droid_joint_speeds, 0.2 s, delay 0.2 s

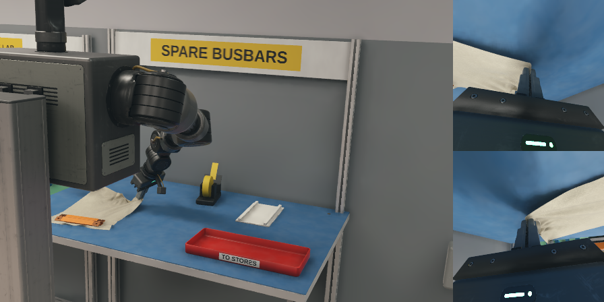R joints 71 -10 -104 45 -34 -1 69, 631 152 925, 27 52 -81, -95 29 -13, 2. L joints 83 39 -122 63 -32 25 42, 636 350 926, 17 -40 -90, 98 15 12, 2. Torso joints 881. Base. Camera -820 -798 1514, 89 38 -23, 40 -92 4

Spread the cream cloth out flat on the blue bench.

[0.05, 0.07, -0.12, 0.16, 0.16, -0.30, -0.17, 0.99, -0.05, 0.01, 0.08, -0.02, 0.25, -0.24, -0.16, 1.00, 0.000, 0.000, 0.000, 0.00]
